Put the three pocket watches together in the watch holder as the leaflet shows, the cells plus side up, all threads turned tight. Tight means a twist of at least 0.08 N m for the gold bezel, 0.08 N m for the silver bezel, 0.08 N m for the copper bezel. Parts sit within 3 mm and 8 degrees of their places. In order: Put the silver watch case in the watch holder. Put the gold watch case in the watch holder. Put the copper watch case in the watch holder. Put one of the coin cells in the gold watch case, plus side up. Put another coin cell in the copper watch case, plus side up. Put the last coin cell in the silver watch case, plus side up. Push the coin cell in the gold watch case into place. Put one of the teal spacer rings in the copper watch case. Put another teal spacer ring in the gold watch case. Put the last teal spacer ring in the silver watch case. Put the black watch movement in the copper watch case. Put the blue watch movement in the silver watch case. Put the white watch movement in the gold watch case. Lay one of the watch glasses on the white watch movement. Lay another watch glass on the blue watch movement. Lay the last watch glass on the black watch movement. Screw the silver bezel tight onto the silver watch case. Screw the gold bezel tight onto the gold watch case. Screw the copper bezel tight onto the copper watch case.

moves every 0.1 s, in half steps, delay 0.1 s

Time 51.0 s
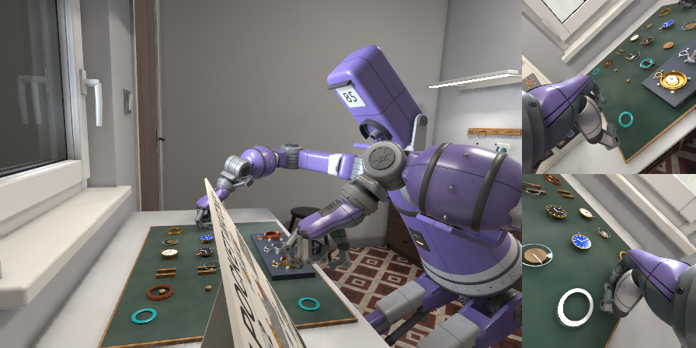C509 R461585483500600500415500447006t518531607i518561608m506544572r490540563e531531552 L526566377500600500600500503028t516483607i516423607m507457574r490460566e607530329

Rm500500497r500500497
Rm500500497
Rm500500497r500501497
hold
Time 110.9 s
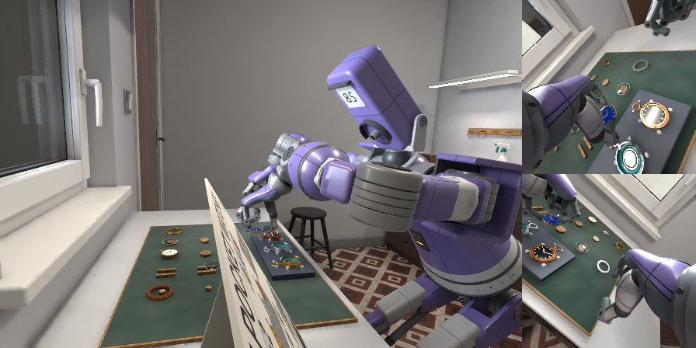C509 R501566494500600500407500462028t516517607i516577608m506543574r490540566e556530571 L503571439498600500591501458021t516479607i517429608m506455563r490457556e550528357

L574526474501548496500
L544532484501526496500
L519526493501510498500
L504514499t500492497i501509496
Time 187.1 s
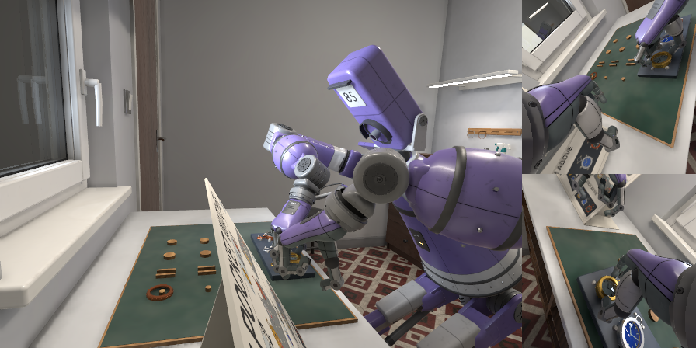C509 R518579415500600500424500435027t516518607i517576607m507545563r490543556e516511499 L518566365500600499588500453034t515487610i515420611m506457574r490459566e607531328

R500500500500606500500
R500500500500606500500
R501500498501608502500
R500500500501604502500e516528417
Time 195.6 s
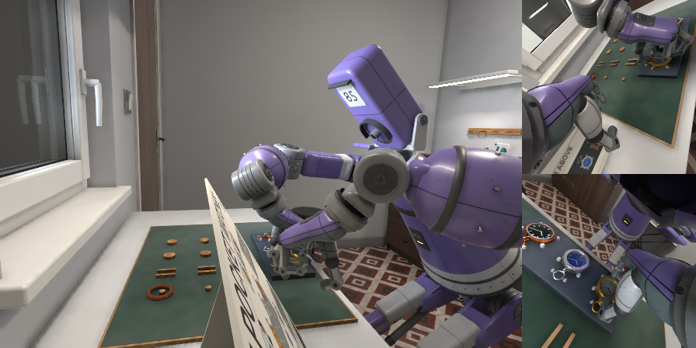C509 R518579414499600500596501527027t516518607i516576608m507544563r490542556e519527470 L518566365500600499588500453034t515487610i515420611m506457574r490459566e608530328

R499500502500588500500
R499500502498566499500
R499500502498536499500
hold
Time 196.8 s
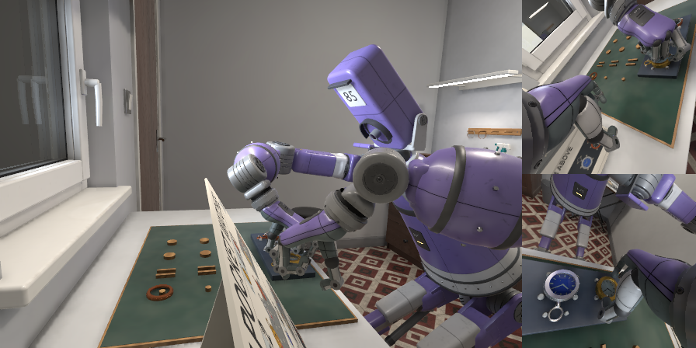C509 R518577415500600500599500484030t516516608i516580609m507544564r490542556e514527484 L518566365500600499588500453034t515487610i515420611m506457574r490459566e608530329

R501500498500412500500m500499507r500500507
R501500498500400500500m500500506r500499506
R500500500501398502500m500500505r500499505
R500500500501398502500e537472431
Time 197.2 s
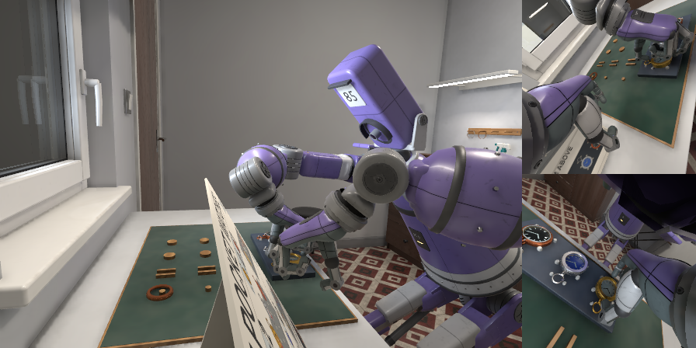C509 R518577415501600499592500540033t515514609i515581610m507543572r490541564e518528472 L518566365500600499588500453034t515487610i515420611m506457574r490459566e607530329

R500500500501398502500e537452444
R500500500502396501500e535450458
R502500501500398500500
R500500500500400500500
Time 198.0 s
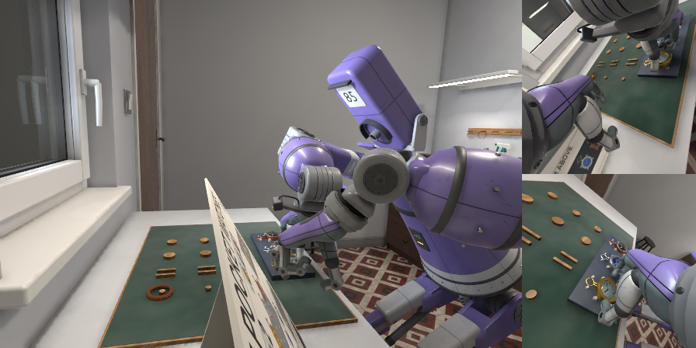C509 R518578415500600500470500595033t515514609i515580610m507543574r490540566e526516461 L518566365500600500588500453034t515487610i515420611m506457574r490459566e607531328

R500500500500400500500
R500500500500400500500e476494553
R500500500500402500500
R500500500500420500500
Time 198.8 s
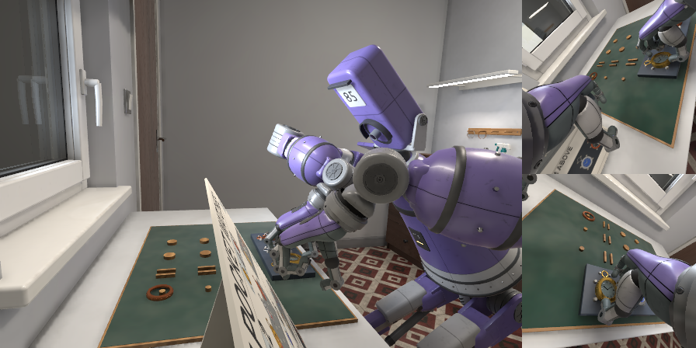C509 R519578415499600500402500517030t516515609i516578609m507543574r490540566e519513479 L518566365500600499588500453034t515487610i515420611m506457574r490459566e608530328

R500504500
Rt500499500i501495500
R498502499t500502499i500498499
Rt500505499i500496499m500500498r500500498
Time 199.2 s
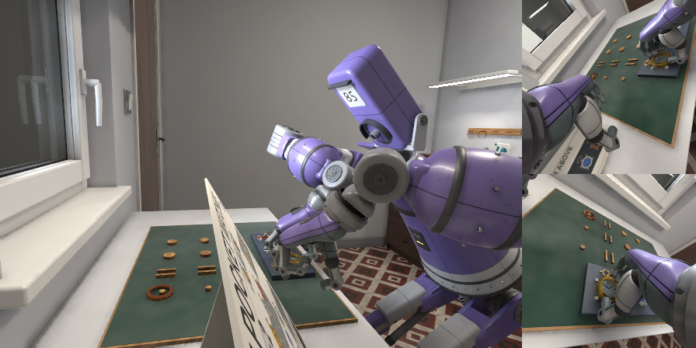C509 R518579415500600500402500517028t516516607i517575608m507543574r490540566e518514479 L518566365500600499588500453034t515487610i515420611m506457574r490459566e608530328

R500502500i500497499m500500497r500500497
Rm500500497r500500497
R500502500500504500500t500505499i501495499m500500497r500500497
R498502499500522500500t500506499m500500497r500500497
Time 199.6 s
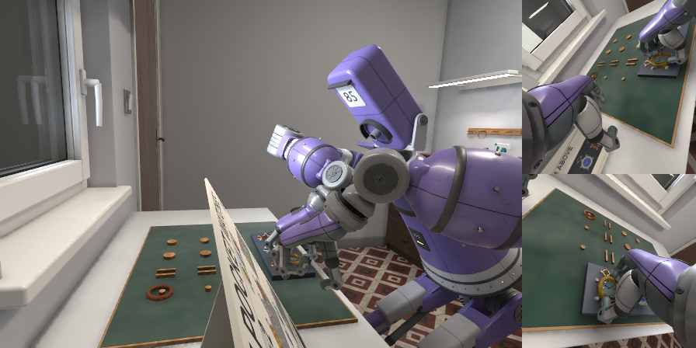C509 R519579414500600500402500518027t516517607i516576608m507544570r490540562e518514479 L518566365500600499588500453034t515487610i515420611m506457574r490459566e608530328

R498502499500546500500i501494498m500500497
R498502499500576500500t500507498m500500497r500501497e510530451
R499502502500598500500
R499502502500608500500m500500497r500501497e521520442
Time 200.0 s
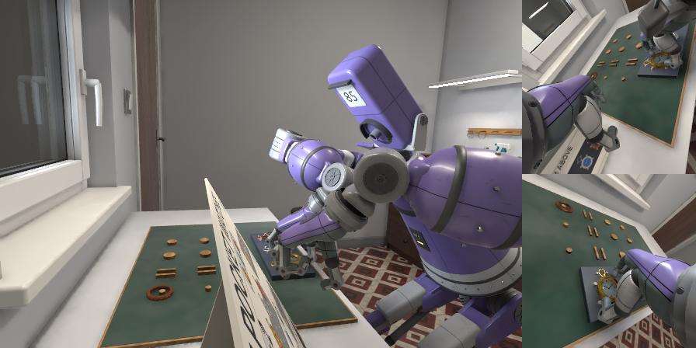C509 R518579414500600499421500561027t516517607i517576607m507544567r490541559e520519470 L518566365500600499588500453034t515487610i515420611m506457574r490459566e608530328

R499502502500612500500e526500447
R499502502500610500500e525490455
R498502501500610500500m500501498r500501499e521494464
R498500501500614500500e514502475
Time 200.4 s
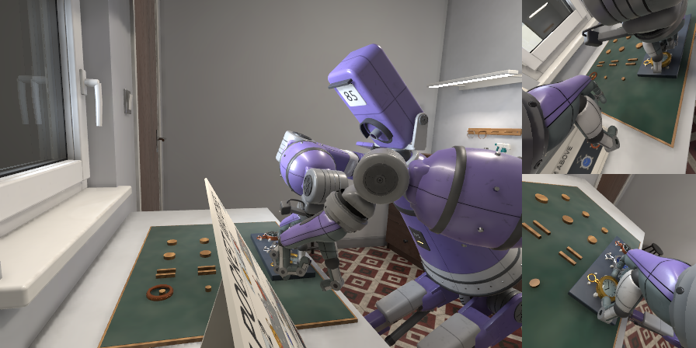C509 R518579414500600500478500598027t516517607i517576607m507544564r490542557e524518462 L518566365500600499588500453034t515487610i515420611m506457574r490459566e608530328

R499500502500614500500
R500500500500612500500
R500500500501608498500e476546526
R499500502501590498500
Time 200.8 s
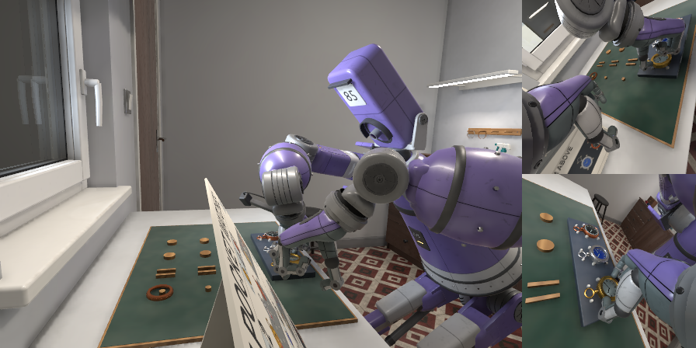C509 R518579414499600500555501584027t516518607i517576607m507545563r490542556e525521460 L518566365500600499588500453034t515487610i515420611m506457574r490459566e608530329

R499502504501564498500
R498500499500534500500
R500500500500514500500
hold
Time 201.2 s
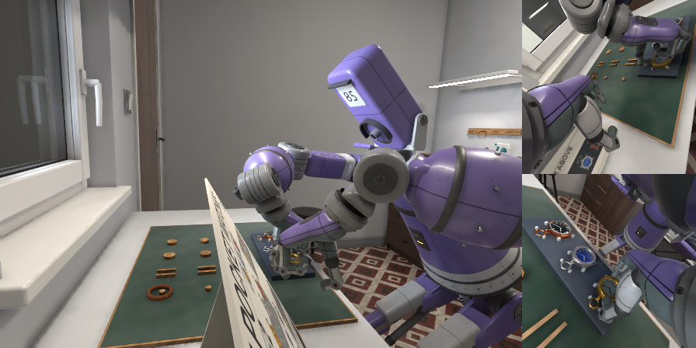C509 R518579415500600501583500556027t516518607i517576608m507545563r490542556e521526465 L518566365500600499588500453034t515487610i515420611m506457574r490459566e608530328

hold
Rt501504499i501494499r500501500
R500498500t500501500i500498500r500501500
R500496500t500499500i500501500r500499500
R498494499500496500500t499499500r500499500
R498492499500478500500t500498501i500503501
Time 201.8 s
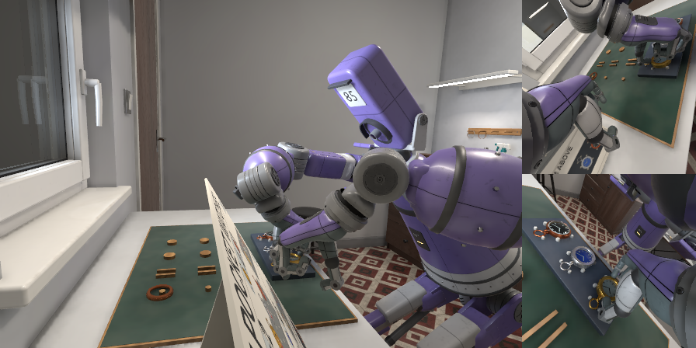C509 R519579415500600501583500556028t516518607i517576608m507545563r490543556e521526466 L518566365500600499588500453034t515487610i515420611m506457574r490459566e608530329

R500492500498454499500t499496503i499503503m500499504r500499503e514484481
R502496501498426501500m500499507r500499505e522464469
R500498500499404502500t500498501m500499507r500498506e528454469
R500500500502392501500m500500506r500499506
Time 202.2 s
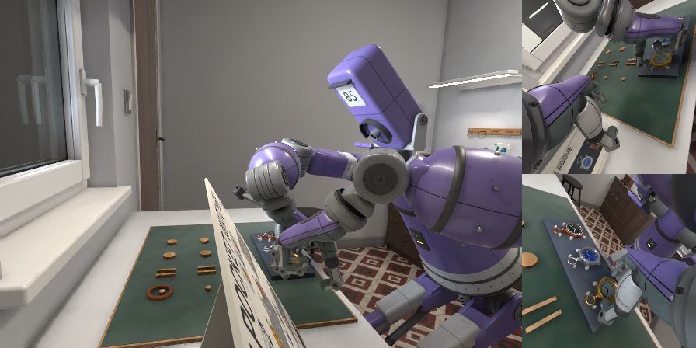C509 R518578415500600499562501578032t515514610i516580610m507544567r490541559e524522462 L518566365500600499588500453034t515487610i515420611m506457574r490459566e608530329

R500500500502388501500m500500504
R500500500500390500500m500500503r500500503e494488513
R500500500500388500500e484496527
R500500500500390500500
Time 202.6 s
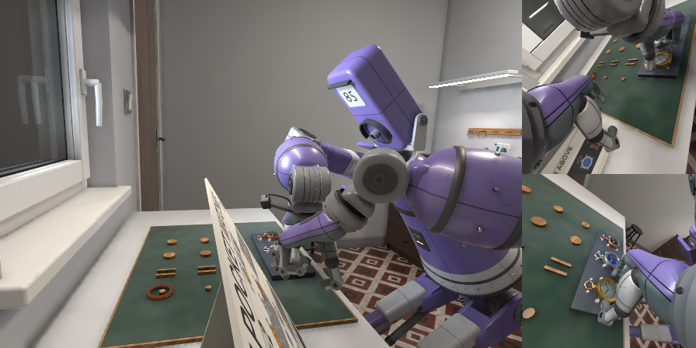C509 R518578415500600500489500599033t515514609i516580611m507543573r490540565e526516460 L518566365500600499588500453034t515487610i515420611m506457574r490459566e607530328

R500500500500392500500e480484546
R502500501500390500500e474498555
R500500500500392500500
R500500500500412500500e484482556
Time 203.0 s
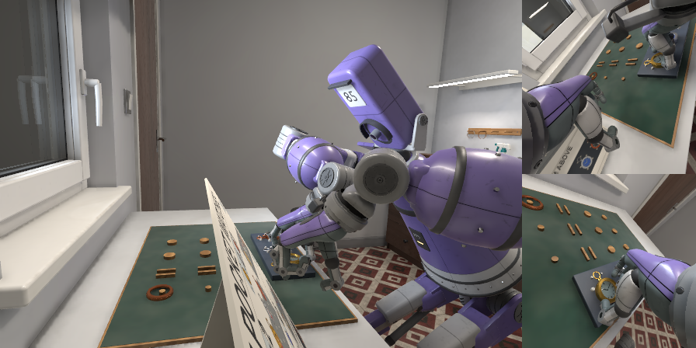C509 R518578415500600500421500562033t515514609i516580611m507543574r490540566e522515470 L518566365500600500588500453034t515487610i515420611m506457574r490459566e608531328

R500500500500436500500t500502498i500498497
R502506501500466500500t500502500i500498499
R500512500t500502498i500499498
R500510500t501504498i501496499
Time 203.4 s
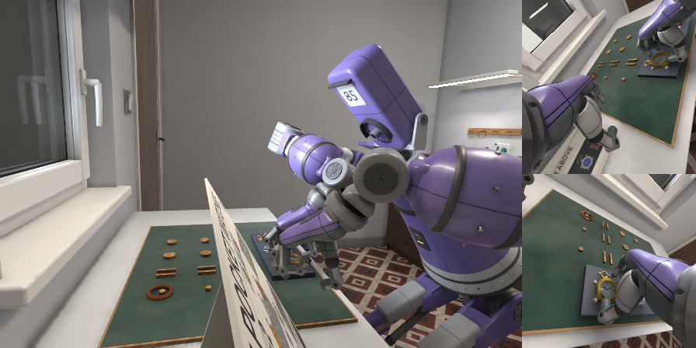C509 R518578415500600500402500517030t516515609i516578609m507543574r490540566e519513479 L518566365500600499588500453034t515487610i515420611m506457574r490459566e608530329

R500506500t501504498
R500502500500500500500t500499500i500496499
Rt500502499i500498499
Rt500504499i500496499m500500499r500500499
Rt500505499m500500497r500500497
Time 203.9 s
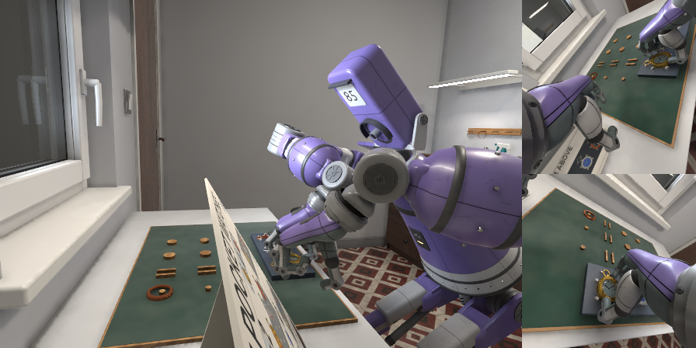C509 R518579414500600500402500517028t516516607i516575607m507543574r490540566e519513479 L518566365500600499588500453034t515487610i515420611m506457574r490459566e608530329

hold
R498500501500504500500i501496499m500500497r500500497
R498500501500522500500t500505499i501495499m500500497r500500497
R498502499500546500500t500506499i501494499m500500497e505518468
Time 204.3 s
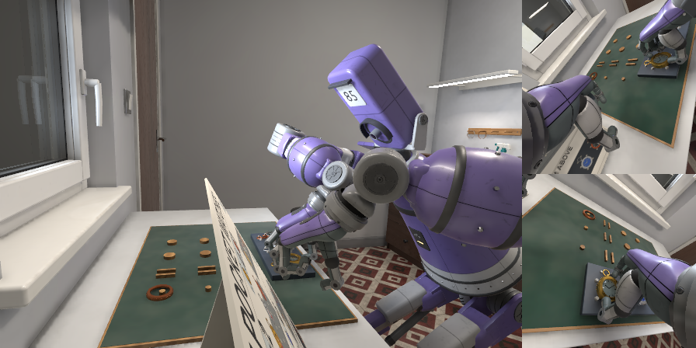C509 R518579415500600500403500523027t516517607i517575608m507543570r490540561e519513478 L518566365500600499588500453034t515487610i515420611m506457574r490459566e608530328

R498502499500574500500t500507498m500500497r500501497
R500502500501598498500
R500502500501610498500i501494498m500500497r500501497
R500502500500614500500e524510447
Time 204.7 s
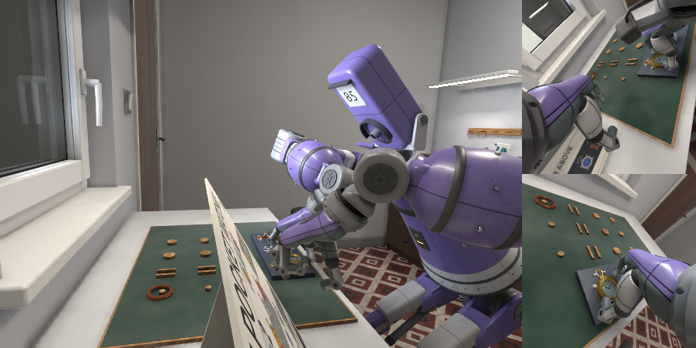C509 R518579414500600500435501576027t516517607i517576608m507543566r490541558e522519467 L518566365500600499588500453034t515487610i515420611m506457574r490459566e608530329

R499502502502612501500e526494453
R499502502502614501500m500501498r500501499e523492465
R498502501500612500500
R498500501500610500500e500518494
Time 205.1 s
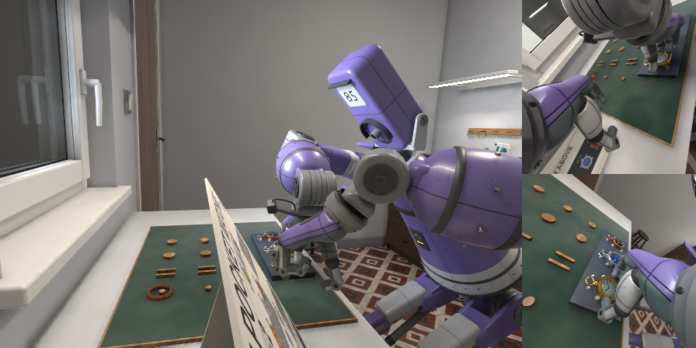C509 R519579414500600500499500600027t516518607i517576607m507544564r490542557e526518460 L518566365500600499588500453034t515487610i515420611m506457574r490459566e608530328

R499500502500610500500
R500500500500606500500e476540524
R499500502500592500500
R499502504500568500500
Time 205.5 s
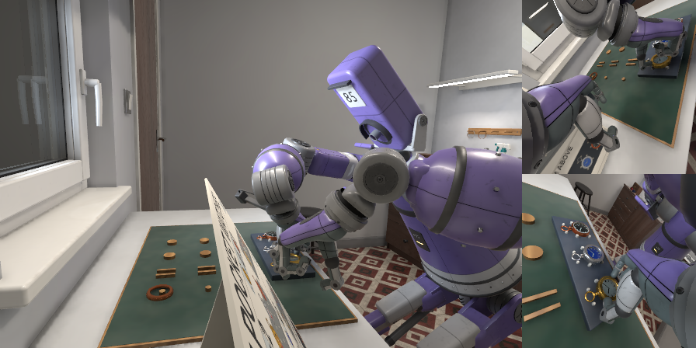C509 R519579414500600500572500569027t512518607i517576607m507544563r490542556e523525463 L518566365500600499588500453034t515487610i515420611m506457574r490459566e608530328

R499502504500538500500t506506498m500501499r500501499
hold
hold
R499502502
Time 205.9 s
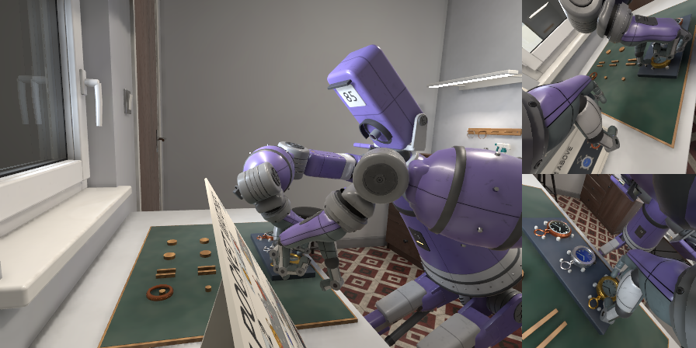C509 R518579414500600500583500556028t513518607i518576607m507545562r490543556e521526465 L518566365500600499588500453034t515487610i515420611m506457574r490459566e608530328

Rt504505499i500495499
Rt502502500i500498500
R499500502t500499500i500501500
R499498502t499499500i500502500
R499496502t499498501i500503501
R500496500t499497502i499503502
Rt501497502i499503502m500499503r500499503
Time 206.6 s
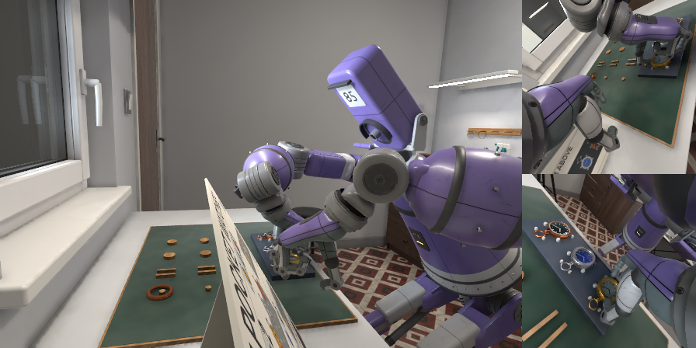C509 R518578415500600500583500556031t512515608i517579609m507545562r490543555e521525466 L518566365500600499588500453034t515487610i515420611m506457574r490459566e607530329

Ri499502502m500498507r500497506
Rt503499501i499501501m500498507r500497507
R499496504m500499507r500499506 L495500503
R493478517500502500500m500500505r500500504 L474500517500496500500
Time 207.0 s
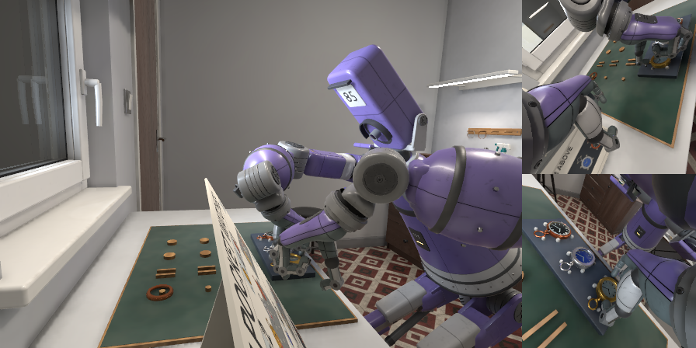C509 R518578415500600500583500556033t514513610i516581610m507543569r490540562e521525466 L518566365500600499588500453034t515487610i515420611m506457574r490459566e607530329

R484458535500508500500r500500503 L447500532500492500500
R469456564500524500500e477466572 L420502546500486500500
R457464590500542500500m500500501e471462606 L401504553500482500500
R451476604501554498500e474472626 L393508554500480500500e392468533
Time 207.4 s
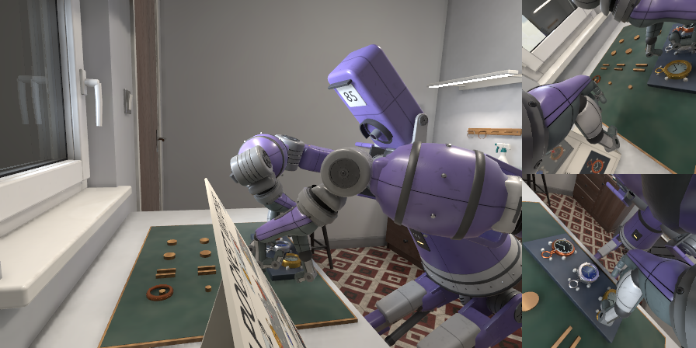C509 R513570427499600500591501542033t515513610i516581610m507543574r490540566e517519480 L503566373500600500592499461034t515487610i515420611m506457574r490459566e591526331

R450482606501558498500e481484630 L392510550500478500500e394470542
R450486608500560500500e492490629 L388510542499478502500e396478549
R452490609500560500500 L387514538499478502500e400486556
R450492608500560500500 L385516531499480502500
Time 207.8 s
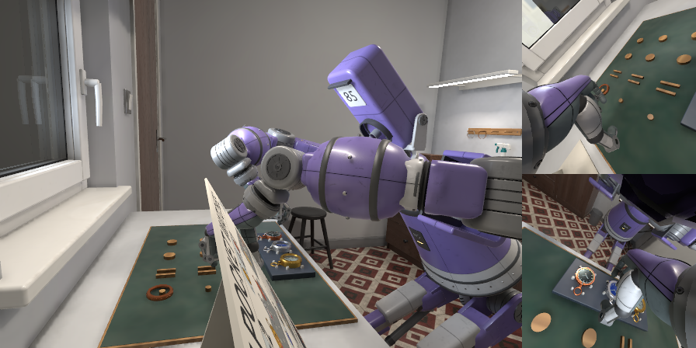C509 R504567446499600500600501506033t515513610i516581610m507543574r490540566e514517500 L484568381501600500596499473034t515487610i515420611m506457574r490459566e575522338

R450494606501560498500 L385520523499480502500
R450494606501560498500 L390526514499480502500
R450496608500560500500 L398530508499480502500
R450498606500558500500 L424532503499482502500e445518559
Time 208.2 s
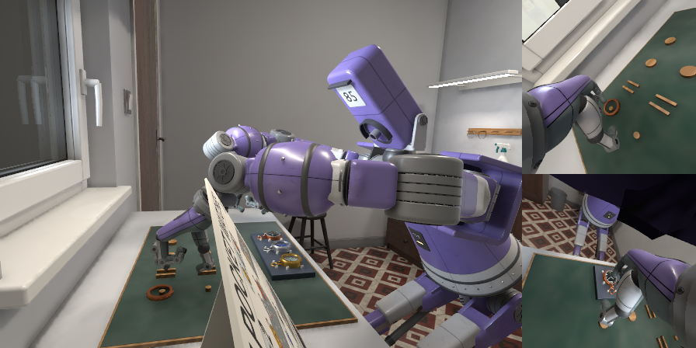C509 R492566471500600500591500459033t515513610i516581610m507543574r490540566e519518528 L458574386501600500599499489034t515487610i515420611m506457574r490459566e552524356

R450498608500560500500 L448532500499486502500e464512544
R454500601500560500500 L476520495
R458500594502558501500
R465502577502546501500
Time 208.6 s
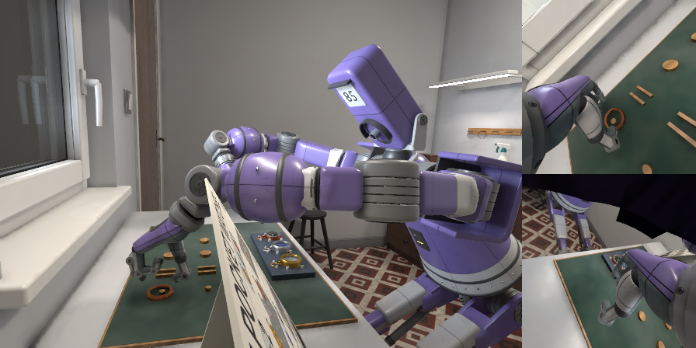C509 R484566490501600500570499428033t515513610i516581610m507543574r490540566e525519540 L452578386501600500600499495034t515487610i515420611m506457574r490459566e547526362

R473502557500534500500
R486502527500518500500
R495502509
R500500500 L500500500
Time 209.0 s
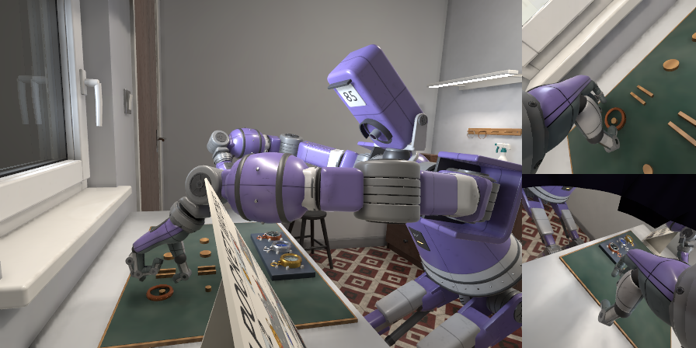C509 R479566500501600500553499415033t515513610i516581610m507543574r490540566e529521547 L452578386500600500600500495034t515487610i515420611m506457574r490459566e547526362

hold
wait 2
L500516500
L498532499
L498534499
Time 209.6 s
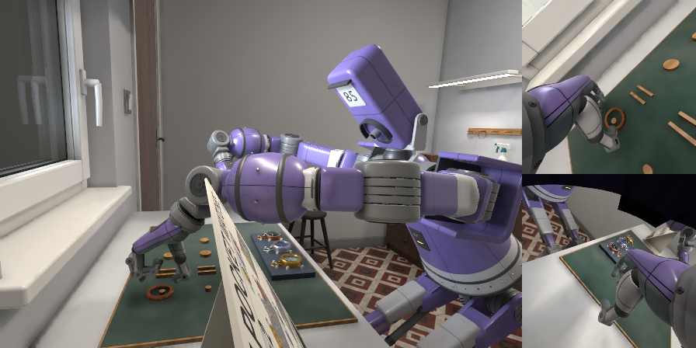C509 R479566500500600500553500415033t515513610i516581610m507543574r490540566e529521547 L452580386501600500600499495034t515487610i515420611m506457574r490459566e547527362

L500524500499500502500t501497497i501502496
L500514500t500498500i500502500
L500508500t501495499i501505499m500500498r500500498
Lt500499500i500501500m500500501r500501500
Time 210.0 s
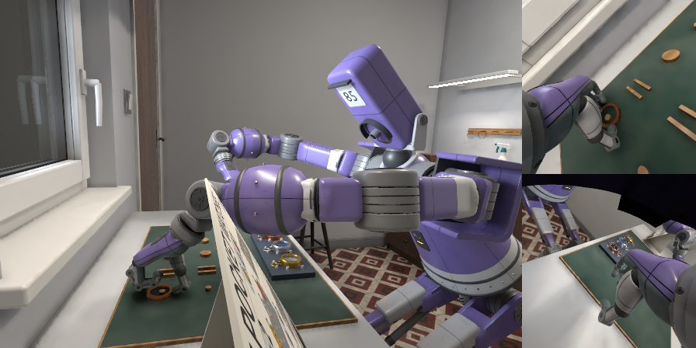C509 R479566500500600500553500415033t515513610i516581610m507543574r490540566e529521547 L451584386500600500600500495031t515485608i516421609m506457574r490459566e547529361

Lt501496499i501503498m500500499r500500499
Lm500500498r500500498
Lm500500497
L500502500t500497498i500503498m500500497r500500497
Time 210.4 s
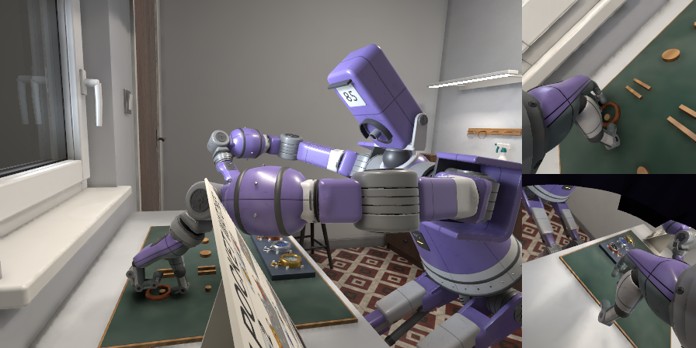C509 R479566500500600500553500415033t515513610i516581610m507543574r490540566e529521547 L451585386500600500600500495027t516483608i516424608m506457573r490460564e547529361

Lm500500497r500499498
Lt500496498i500505499
hold
Lt501495499m500500499r500500499
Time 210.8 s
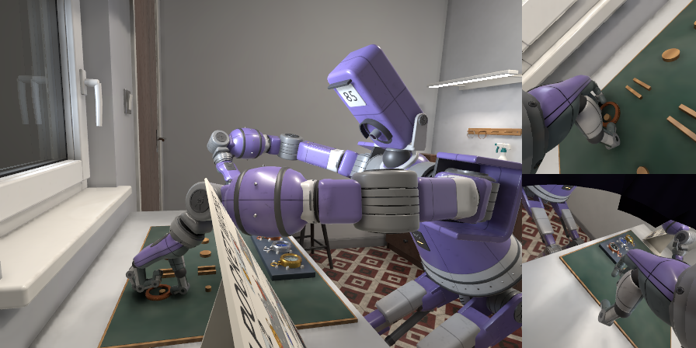C509 R479566500500600500553500415033t515513610i516581610m507543574r490540566e529521547 L451585386500600500600500495027t516482607i516424607m506456569r490459561e547529361

Lt500494499i501506499m500499498r500500498
Li501507498
L500500500t500493498i501508498m500499498r500499498
L502490501
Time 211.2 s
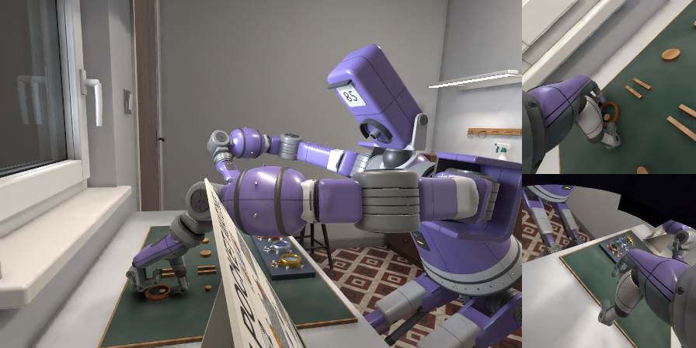C509 R479566500500600500553500415033t515513610i516581610m507543574r490540566e529521547 L451585386500600500600500495027t516482607i516424608m506456567r490459559e547529361

L507476506500498500500t500491498i501509498m500500497r500499498
L521462527500492500500
L541456552500482500500
L559460571500468500500e510442501
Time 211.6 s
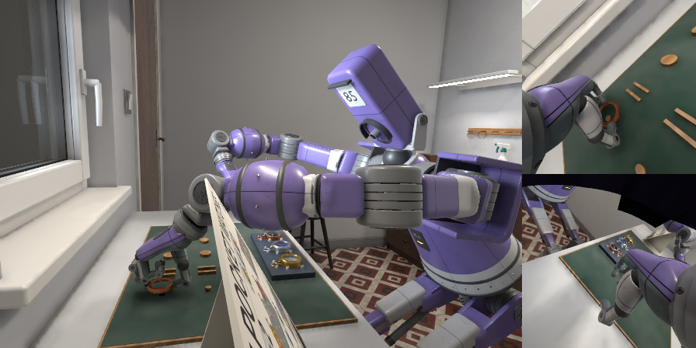C509 R479566500500600500553500415033t515513610i516581610m507543574r490540566e529521547 L454580390500600500600500499027t516482607i516424608m506455564r490457557e549524360

L568466580501456498500i502510497m500500499r500499499
L574472588501450498500
L574480590501448498500
L574484590500448500500e477460558
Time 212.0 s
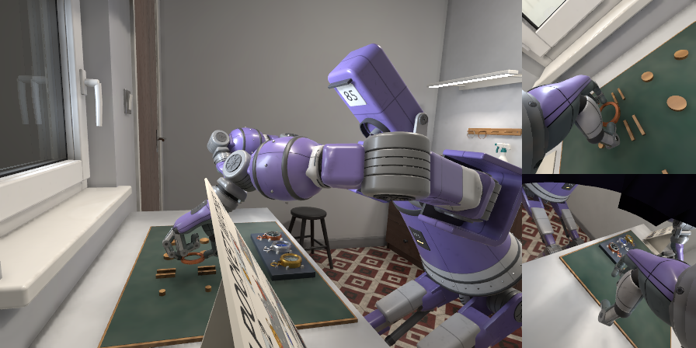C509 R479566500500600500553500415033t515513610i516581610m507543574r490540566e529521547 L467573404500600500597500524027t516482607i517424608m506455563r490457556e549516362

L574488590501448498500e474464567
L574490590499450498500e471470579
L573492592499448498500e469480587
L573496592501450498500e471484594
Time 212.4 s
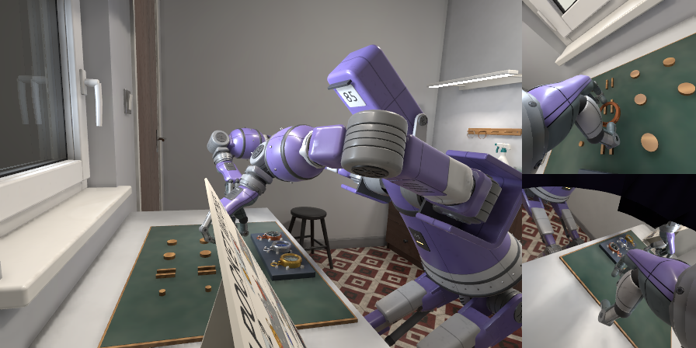C509 R479566500500600500553500415033t515513610i516581610m507543574r490540566e529521547 L484570425499600500579501561027t516482607i517424608m506455563r490456556e543507379

L575500593501448498500e473492600
L575504593501448498500e477500602
L575510593501450498500e475522601
L568518582501456498500e477538587
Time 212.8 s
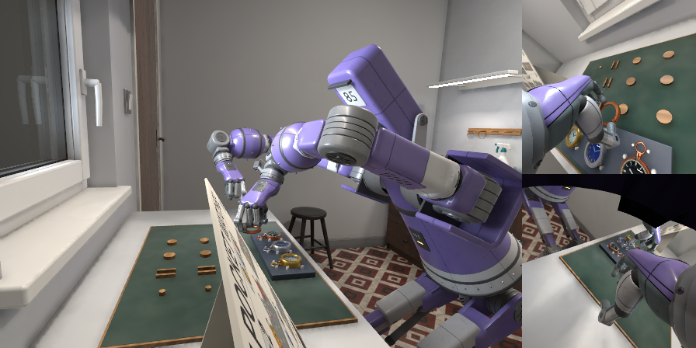C509 R479566500500600500553500415033t515513610i516581610m507543574r490540566e529521547 L497570441499600500555501583027t516482607i517424608m506455563r490456556e539506394

L557526571501462498500
L538528548501476498500
L520526525501490498500
L508518507
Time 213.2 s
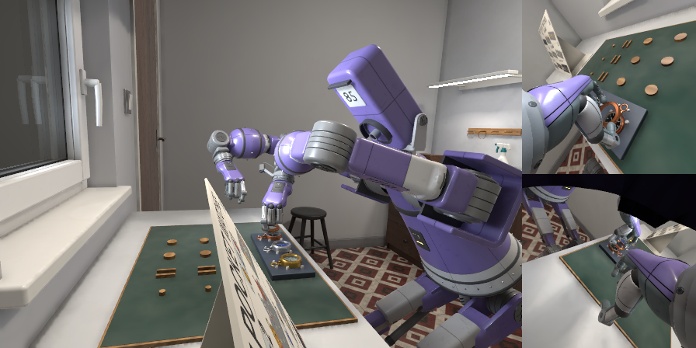C509 R479566500500600500553500415033t515513610i516581610m507543574r490540566e529521547 L509575455500600500532501595027t516482607i517424608m506455563r490456556e535513410

hold
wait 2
L500500500
L502500501
L504504501
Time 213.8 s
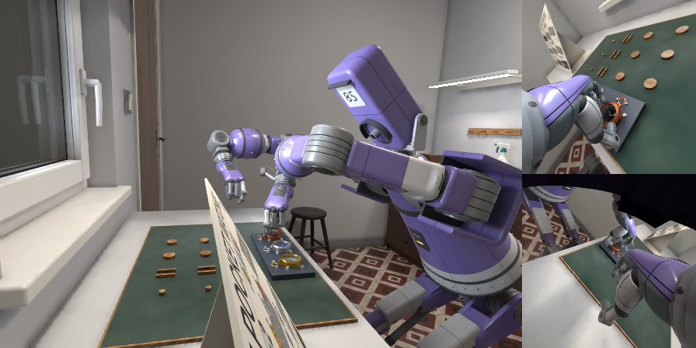C509 R479566500500600500553500415033t515513610i516581610m507543574r490540566e529521547 L510577456500600500531500595027t516482607i517424608m506455563r490456556e535514410

L502506501
L500508500
L500506500500502500500
L500504500500520500500e496512486
